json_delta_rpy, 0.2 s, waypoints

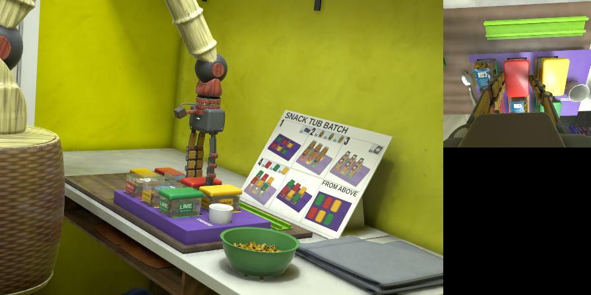R 564 -63 893, 1 0 -100, 1 -100 0, 59. Base. Camera -464 -1613 1314, 56 81 -18, 83 -56 9

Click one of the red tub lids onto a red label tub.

{"arm": {"position": {"x": -0.9, "y": 0.2, "z": -14.2}, "rotation": {"roll": 0.2, "pitch": 0.0, "yaw": 0.1}, "grip": 0.35}, "base": {"forward": 0.1, "left": 0.1, "turn_left": 0.0}}
